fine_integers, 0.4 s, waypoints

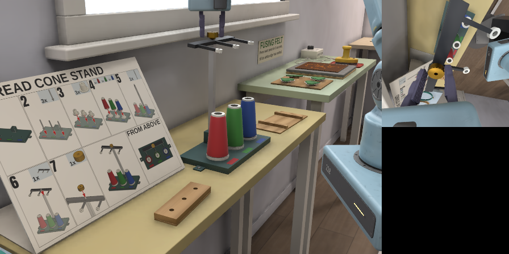R 432 -241 318, 0 0 -100, -100 4 0, 37. Camera 504 806 420, 0 -95 -32, -100 0 -1
43196,-24088,31806,21792,-22604,15,3671

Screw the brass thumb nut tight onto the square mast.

43754,-24985,31800,28321,-13559,40,3671
